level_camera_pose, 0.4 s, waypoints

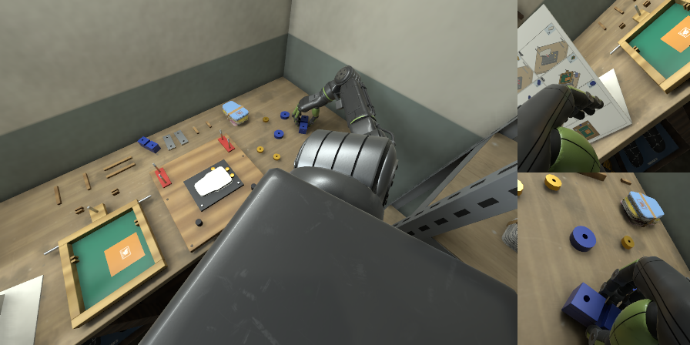R 190 562 604, 0 100 0, -99 0 16, 26, tips 16 28 124, 21 68 125, 4 68 125, -12 67 122, -28 67 110. L -455 413 -202, 1 100 0, 54 0 -84, 96, tips 15 12 123, 21 -106 124, 4 -106 125, -13 -107 122, -28 -104 102. Base. Head -57 57. Camera 1383, 0 84 54, 100 0 0
R548640401500600500401500516026t500500500i500500500m500500500r500500500l500500500 L386603199501600500554500416096t500500500i500500500m500500500r500500500l500500500 B500500500 E500500

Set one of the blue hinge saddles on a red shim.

R547631401500600500401500516011t500512497i500493499m500498499r500499499l500501500 E500499
